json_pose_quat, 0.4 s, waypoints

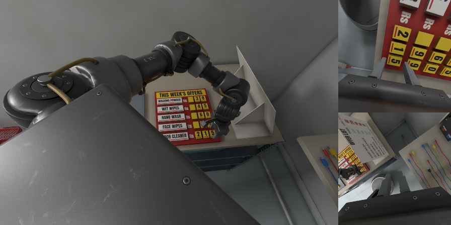R 624 -274 470, 23 19 -96, 47 -88 -6, 20. L 479 100 51, 0 0 -100, 65 76 0, 47. Base. Head 44 58. Camera 100 48 720, 38 37 -85, 70 -72 0
{"right": {"position": [0.624, -0.274, 0.470], "rotation": [0.064, -0.961, -0.234, -0.135], "gripper": 0.020}, "left": {"position": [0.479, 0.100, 0.051], "rotation": [0.001, 0.347, 0.938, -0.001], "gripper": 0.047}, "base": [0.000, 0.000, 0.000], "head": [0.770, 1.007]}

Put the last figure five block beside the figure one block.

{"left": {"position": [0.452, 0.153, 0.115], "rotation": [-0.001, 0.347, 0.938, 0.001], "gripper": 0.087}, "head": [0.767, 1.006]}
